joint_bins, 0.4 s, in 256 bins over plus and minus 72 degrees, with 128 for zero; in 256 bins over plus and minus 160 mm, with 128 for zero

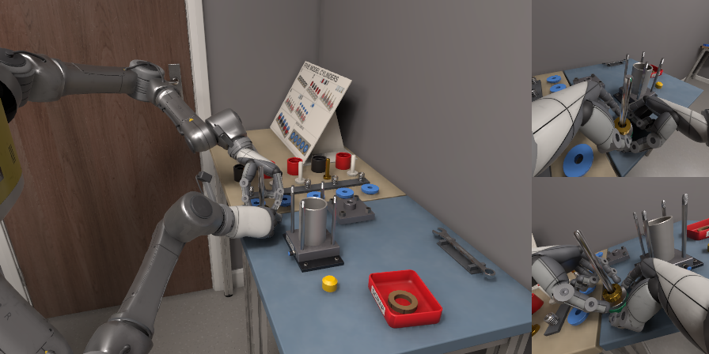R joints 27 22 -55 109 -10 -59 118, 618 51 16, 31 75 -59, 92 -38 0, 26, tips 14 20 134, 17 78 135, 7 48 68, -11 47 60. L joints 62 58 -80 113 54 -25 76, 619 58 51, -22 -58 -79, -94 35 0, 26, tips 14 -21 134, 16 -80 135, 6 -47 79, -11 -44 71. Torso joints 652. Base. Camera 444 -740 500, 21 89 -42, 97 -24 -2

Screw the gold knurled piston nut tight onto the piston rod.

128 128 128 128 128 128 128 28 128 128 128 128 128 128 128 128 128 128 128 128 110 122 145 135 95 103 160 64 128 128 128 128 128 128 128 128 128 128 128 128 128 128 128 128
